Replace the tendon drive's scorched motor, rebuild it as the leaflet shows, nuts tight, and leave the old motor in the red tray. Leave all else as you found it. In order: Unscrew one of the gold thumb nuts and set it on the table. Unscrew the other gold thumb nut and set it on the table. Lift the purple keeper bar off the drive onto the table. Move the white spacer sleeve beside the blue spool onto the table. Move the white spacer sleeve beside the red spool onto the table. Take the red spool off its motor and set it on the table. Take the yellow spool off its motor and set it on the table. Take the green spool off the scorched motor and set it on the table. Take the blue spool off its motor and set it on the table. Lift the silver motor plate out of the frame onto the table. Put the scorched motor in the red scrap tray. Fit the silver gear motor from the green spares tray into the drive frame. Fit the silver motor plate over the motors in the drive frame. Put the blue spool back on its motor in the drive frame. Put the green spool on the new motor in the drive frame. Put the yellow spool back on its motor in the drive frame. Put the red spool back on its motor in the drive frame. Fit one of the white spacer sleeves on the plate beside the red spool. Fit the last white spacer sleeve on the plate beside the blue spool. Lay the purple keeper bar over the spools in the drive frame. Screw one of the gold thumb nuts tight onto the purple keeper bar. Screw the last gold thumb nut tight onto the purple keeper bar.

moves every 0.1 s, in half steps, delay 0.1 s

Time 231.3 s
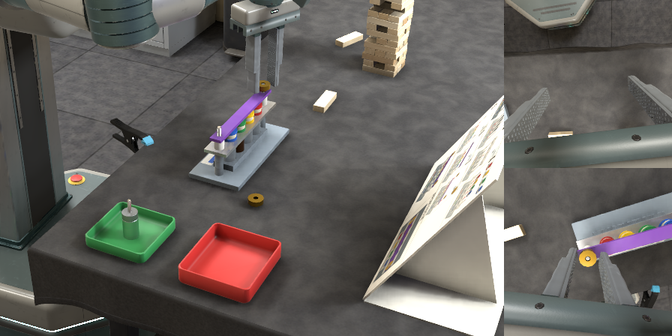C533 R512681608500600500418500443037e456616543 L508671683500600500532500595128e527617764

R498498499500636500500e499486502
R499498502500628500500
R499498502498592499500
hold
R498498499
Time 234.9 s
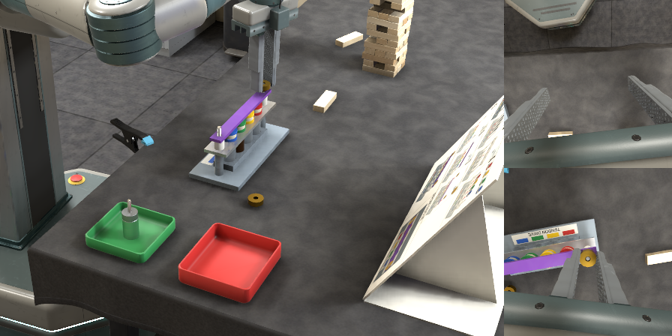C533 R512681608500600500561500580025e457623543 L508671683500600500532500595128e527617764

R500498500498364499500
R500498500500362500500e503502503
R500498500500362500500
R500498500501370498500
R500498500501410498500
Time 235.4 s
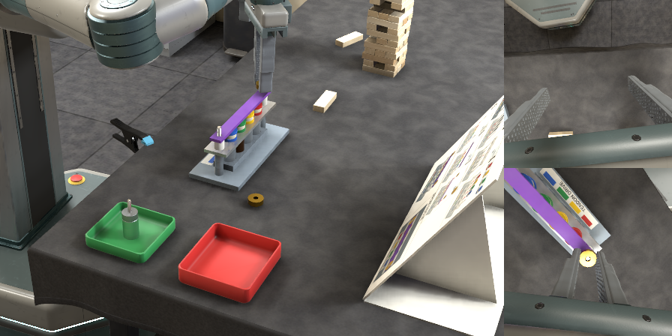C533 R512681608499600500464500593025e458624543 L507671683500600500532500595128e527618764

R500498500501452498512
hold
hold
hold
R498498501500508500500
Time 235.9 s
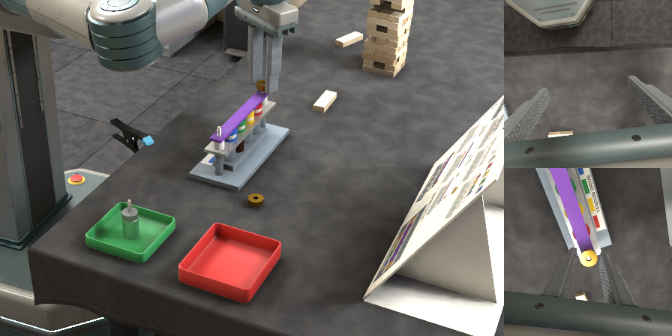C533 R512681608500600500437500578037e458625543 L508671683500600500532500595128e527618764

R498498501500546500500
R498498501500590500500
R498498499500622500500
R498498499500632500500
R498498499500636500500e500492500
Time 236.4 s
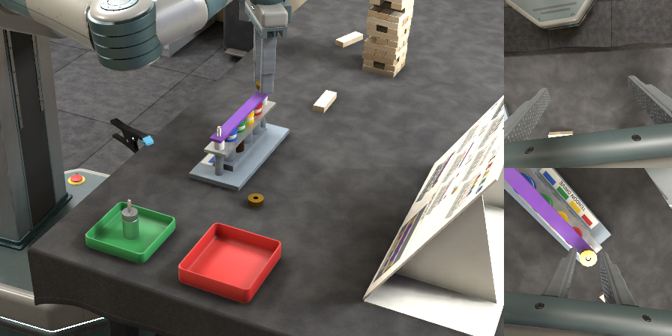C533 R512681608500600500484500599037e458625543 L508671683500600500532500595128e527618764

R498498501500636500500
R498498501500636500500
R498498501500636500500
R498498499500636500500e501492502
R498498499500636500500
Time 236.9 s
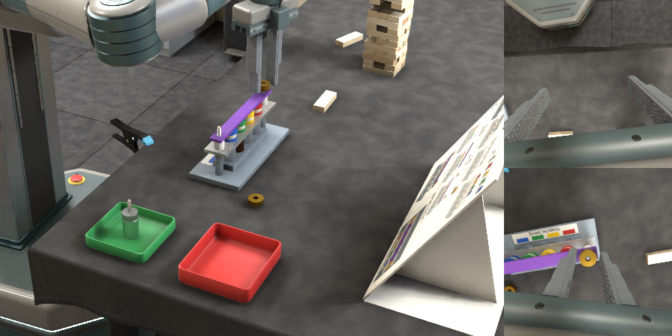C533 R512680608500600500575500566037e457623543 L508671683500600500532500595128e527617764

R498498499500636500500
R498498501501636498500
R498498501501636498500e498488499
R498498501500636500500
R498496499500636500500
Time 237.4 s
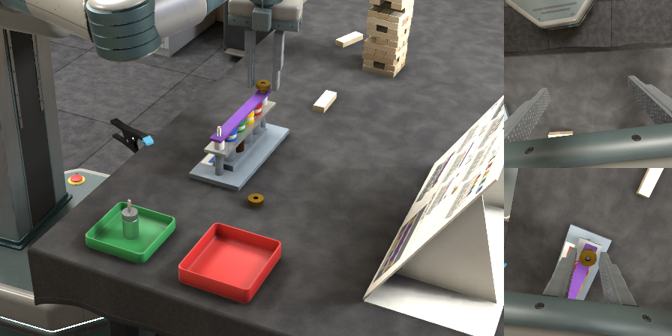C533 R512681608500600500596500471037e457621543 L508671683500600500532500595128e527617764

R498498499500638500500
R500498500500638500500
R498498499501636498500
R499498502501636498500
R498498501500636500500e498488499
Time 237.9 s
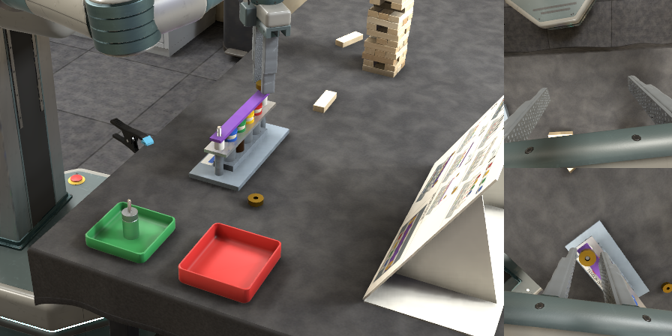C533 R512680608500600500525500403037e457619543 L508671683500600500532500595128e527617764

R498498501500636500500
R498498499500636500500
R498498499500636500500
R498498499500636500500
R498498499500636500500e499486502
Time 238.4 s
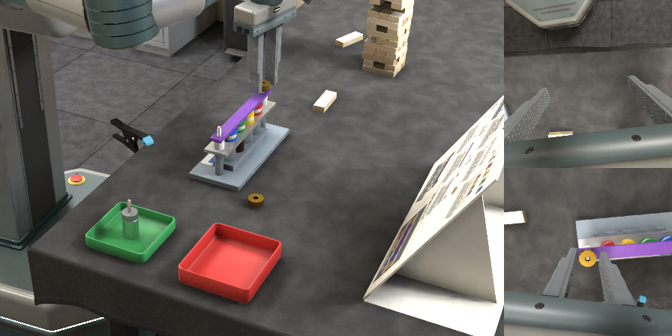C533 R512680608500600500431500428037e456616543 L508671683500600500532500595128e527617764

R498498501500636500500
R498498501500636500500
R499498502500630500500
R498500499500592500500
R498498499
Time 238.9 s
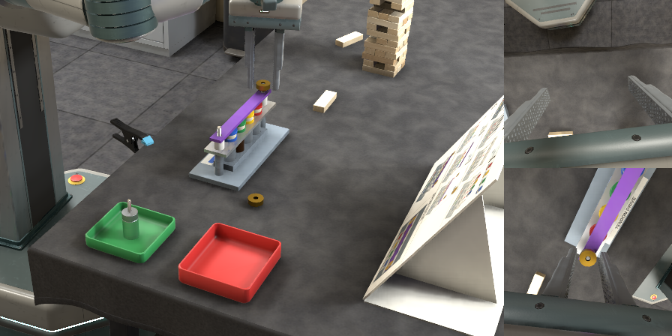C533 R512680608500600500402500518037e456614543 L507671683500600500532500595128e527617764

hold
R498498501500502500500
hold
hold
R498498499500500500463
hold
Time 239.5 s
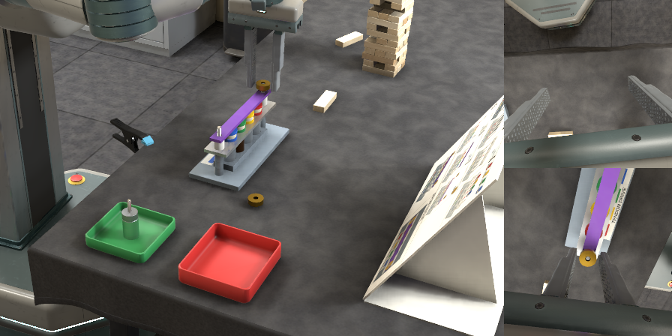C533 R512681608500600500405500530034e456613543 L508671683500600500532500595128e527617764

hold
hold
R498498499500492500500
R498498499500456500500
R498498499500416500500
R498498499500386500500
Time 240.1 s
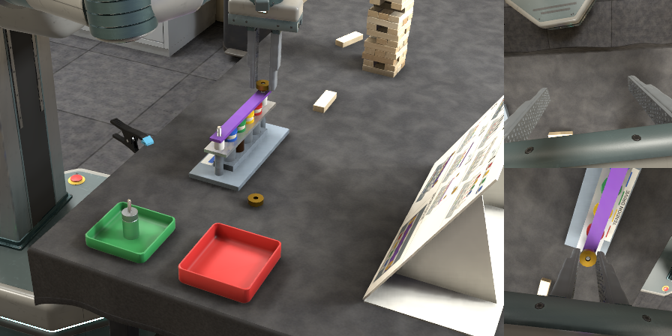C533 R512681608500600500402500517026e456614543 L508671683500600500532500595128e527617764

R498498499500374500500e505508504
R498498501500370500500
R498498501500370500500
R498498501500370500500
R498498501500370500500
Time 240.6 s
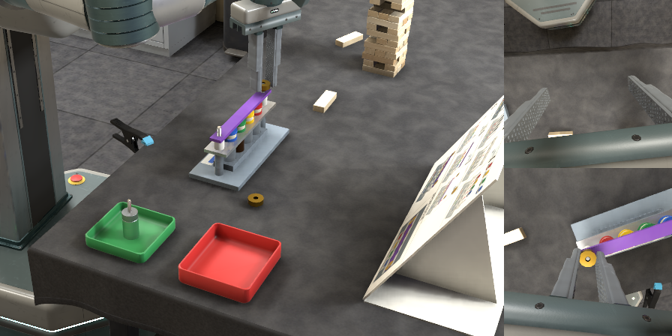C533 R512680608500600500427500431025e456616543 L508671683500600500532500595128e527617764

R498496501500370500500
R498496499500370500500
R498496499500370500500e502508501
R496496499500370500500
R496496499500370500500
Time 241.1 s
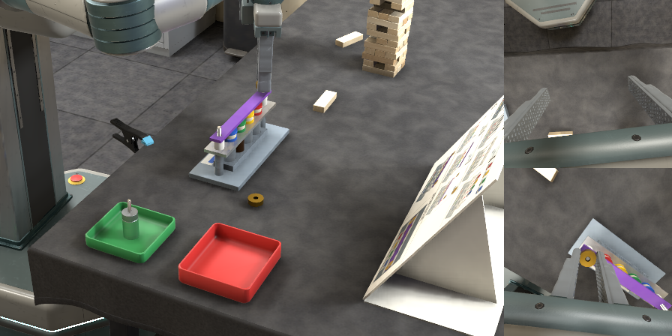C533 R512680608500600500516500401025e457619543 L508671683500600500532500595128e527617764

R496496499500370500500
R498496499500370500500
R498496499500370500500e502508501
R498496499500370500500
R498498499500370500500
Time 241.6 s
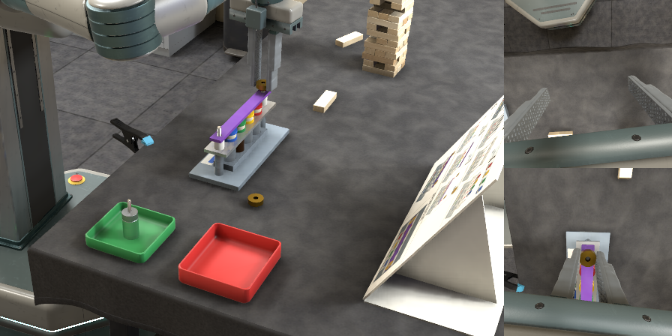C533 R512680608500600500590500457025e457620543 L507671683500600500532500595128e527617764

R498500499500370500500
R499498498500370500500
R499498498500370500500e503506503
R499496498500370500500
R499494498498370499500
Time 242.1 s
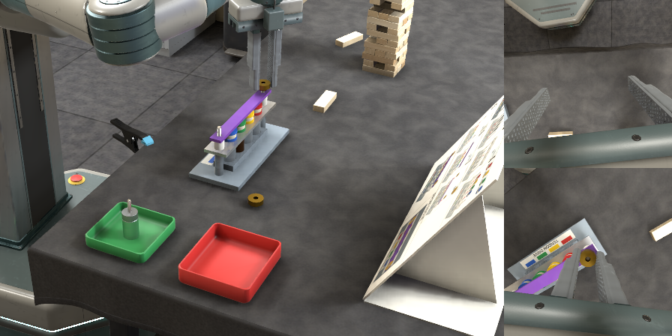C533 R512680608500600501586500550025e457622543 L507671683500600500532500595128e527617764

R498492499498378499500
R498494499498414499500
R498496499500454500500
hold
hold
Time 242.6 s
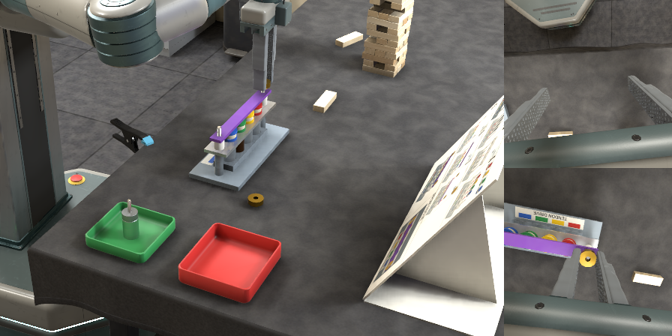C533 R512680608500600500536500593025e458623544 L508671683500600500532500595128e527617764

hold
R500476500498508499500
R502460501498518499500
R518458501499548498500
R535476501501576498500e517476519
R554510500500598500500
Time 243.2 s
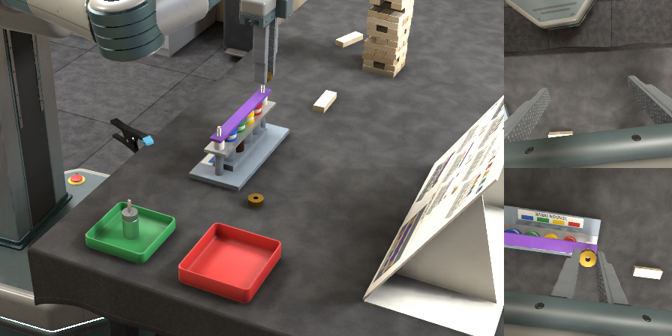C533 R513675608500600500545500589025e458621544 L507671683500600500532500595128e527617764

R566538500500604500500
R568560500501606498500
R566570500501606498500
R562574500499606498500
R558578499499606498500
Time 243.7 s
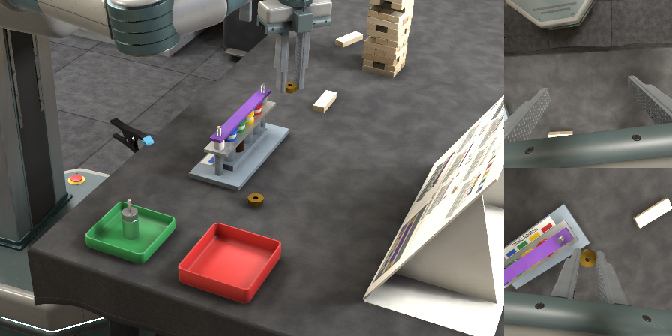C533 R526683608499600500594501534025e464623550 L508671683500600500532500595128e527617764

R551580502499604498500
R541578501501596498500
R525568501501566498500
R511554499
R502536501499510498500
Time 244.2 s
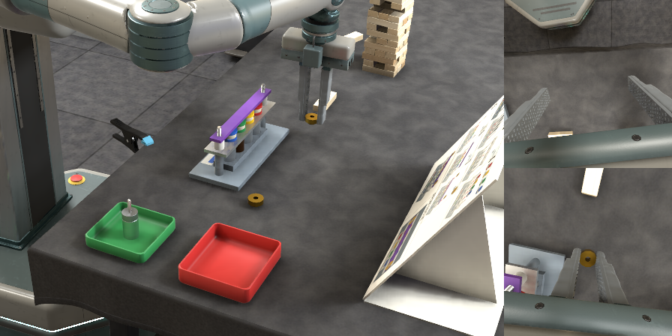C533 R537699608499600500593501463025e469632556 L508671683500600500532500595128e527617764

R500522500
hold
R498504501
hold
hold
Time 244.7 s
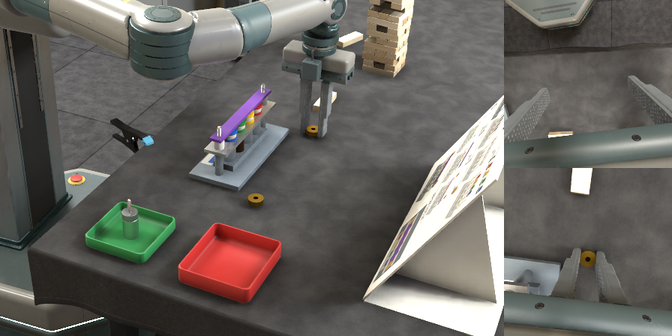C533 R537705608500600499591500459025e469635556 L508671683500600500532500595128e527617764

hold
R498498501502500501516
hold
R498498499
hold
R498494499
R498474499
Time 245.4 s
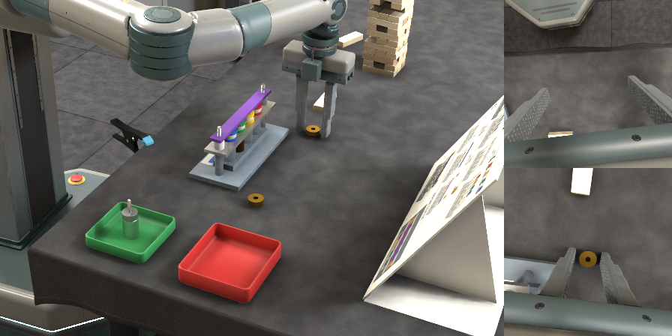C533 R537705608500600500591500459041e469635556 L508671683500600500532500595128e527617764

R496448499
R486420492
R469406485
R443406472
R422414460
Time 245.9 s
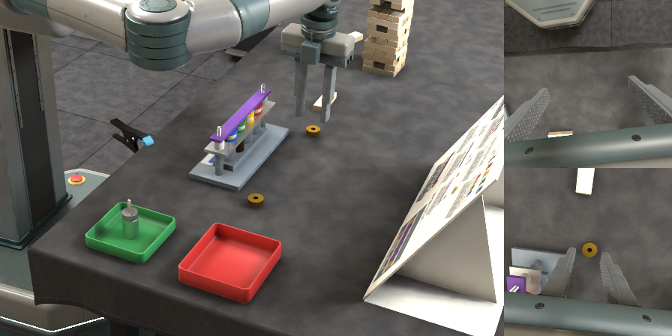C533 R535694607500600500591500459041e468629554 L508671683500600500532500595128e527617764

R406428449
R399436445500500500497e425464432
R393450444
R395462444499500502500
R409484452
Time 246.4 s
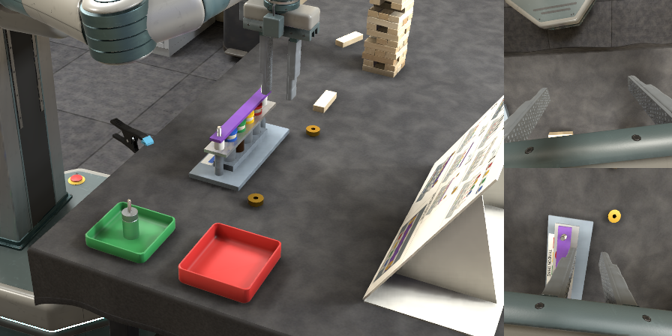C533 R517678597501600500591499459038e453621540 L507671683500600500532500595128e527618764

R433502465
R460510481
R481508493
hold
hold
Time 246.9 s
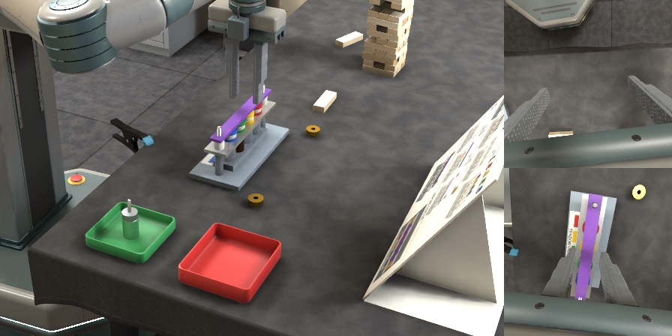C533 R504677589501600500591500459038e442621532 L507671682500600500532500595128e527618764

hold
R498512501
R498524501
R498530501
R500526500
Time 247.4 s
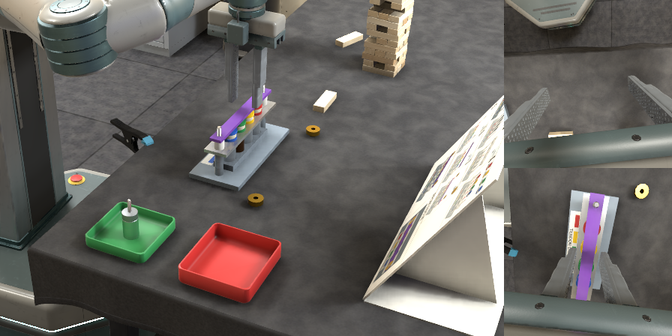C533 R503680590500600500591500459038e442622532 L507671683500600500532500595128e527618764

R498518501
R498512501
hold
hold
hold
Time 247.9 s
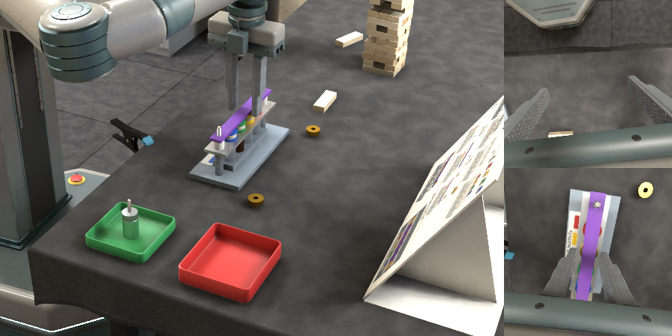C533 R503684590500600500591500459038e442624532 L507671683500600500532500595128e527618764

R500498500500500500462
hold
hold
R498498501
hold
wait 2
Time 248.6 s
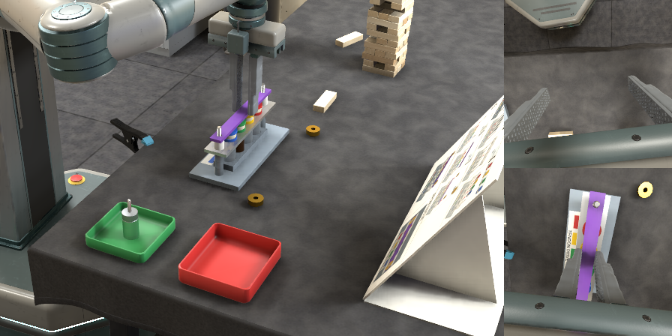C533 R503684589500600500591500459021e442624532 L508671683500600500532500595128e527618764

R498478501
R498456501
R500436500
R504432499
R521454491
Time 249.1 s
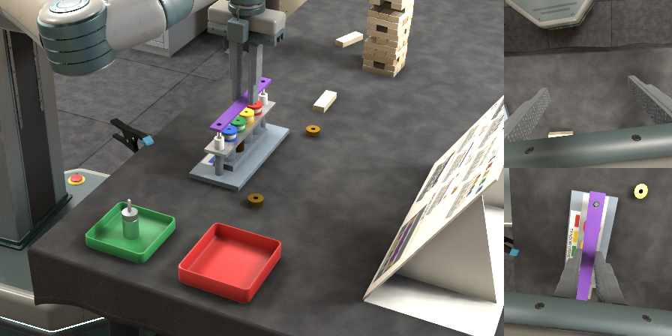C533 R503677589500600500591500459021e442622532 L507671683500600500532500595128e527618764

R543482481
R567520469e528506518
R583546461
R590562460
R590570458
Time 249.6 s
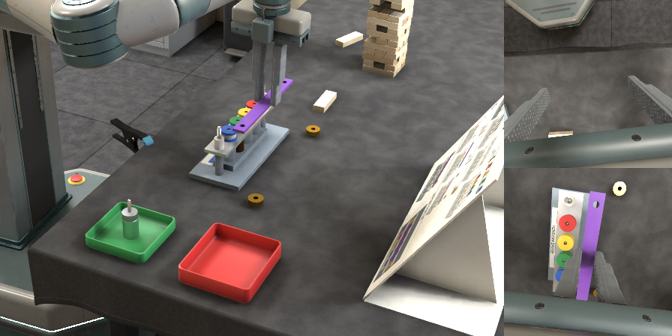C533 R516677584499600501591501459021e446620535 L508671683500600500532500595128e527618764

R586576459
R581580460
R571584468
R557584474
R536574483
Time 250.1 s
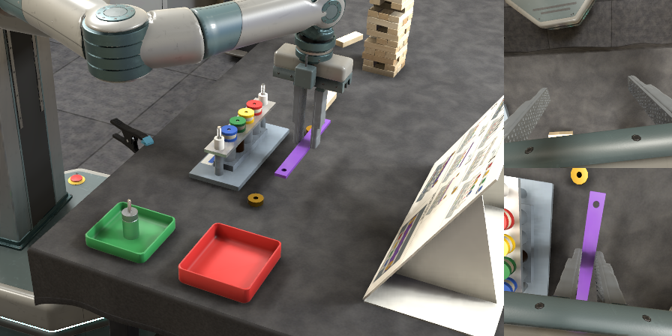C533 R533694576499600501591501459021e455628541 L508671683500600500532500595128e527617764

R517558492
R505538497
R499522502
R498510501
R498504501
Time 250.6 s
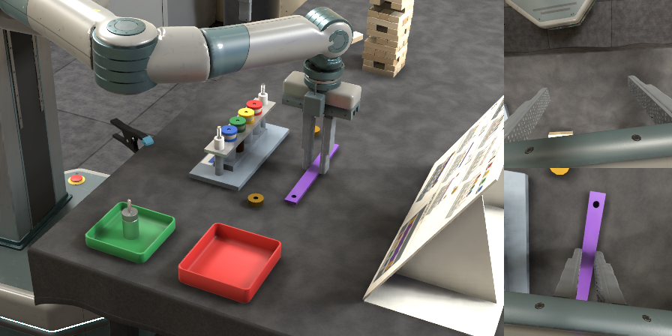C533 R537705574500600500591500459021e457635543 L507671683500600500532500595128e527617764

hold
hold
R498498499500500500517
hold
hold
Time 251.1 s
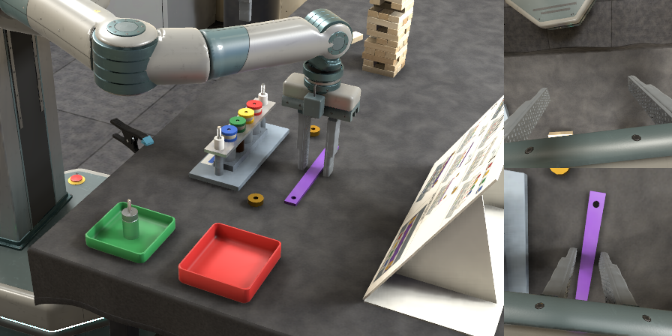C533 R537705574500600500591500459038e457635543 L508671683500600500532500595128e527617764

hold
R498494501
R498478501
R496456501
R480434499
R458424493
R433420488
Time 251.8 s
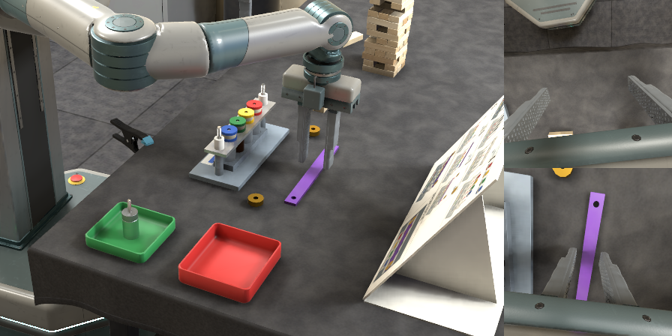C533 R536700574500600500591500459038e457632542 L508671683500600500532500595128e527617764

R415424485
R405430482
R399436483499500502497
R395440482e423468454
R393446481
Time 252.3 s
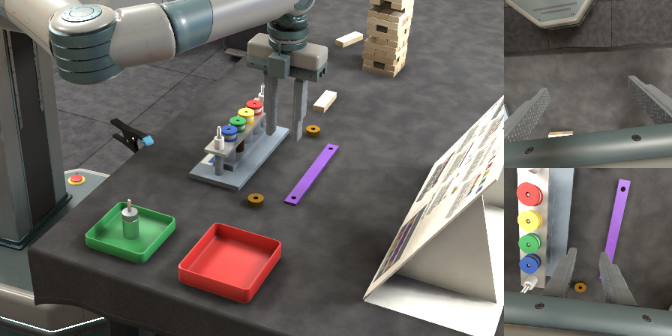C533 R519684571501600500591499459035e443625532 L507671683500600500532500595128e527618764

R391454480
R393464481
R411484484
R434502490
R464508496
